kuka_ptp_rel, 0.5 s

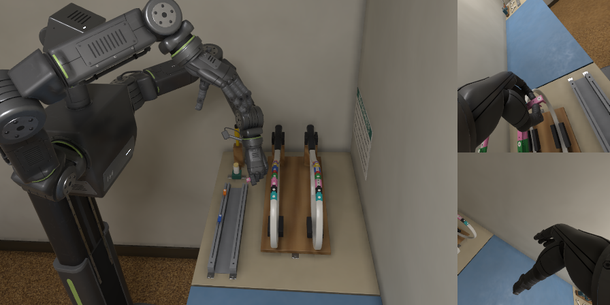R joints 161 31 -125 90 -60 76 -133, 484 -143 722, 0 0 -100, 100 0 0, 81, tips 13 -10 103, 18 89 104, 3 90 105, -11 90 102, -24 88 86. L joints 99 51 -114 110 96 -47 -13, 471 153 302, -7 17 -98, -38 91 19, 2, tips 15 -28 90, 15 -48 92, 6 -38 53, -8 -34 48, -18 -34 43. Torso joints 892. Base. Camera 683 -836 1097, -23 80 -56, 97 22 -8

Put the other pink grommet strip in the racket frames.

R: PTP_REL {A1 -0.04, A2 0.07, A3 -0.06, A4 0.18, A5 -0.08, A6 -0.14, A7 0.09}
L: PTP_REL {A1 -0.40, A2 -6.15, A3 -0.39, A4 -13.06, A5 -26.62, A6 0.16, A7 53.92}
L: GRIP(0.0)
L: SET_ring({ring_x -0.9, ring_y -0.9, ring_z -0.8})
L: SET_little({little_x -0.3, little_y -1.0, little_z -1.0})
SET_torso({t1 1.0})
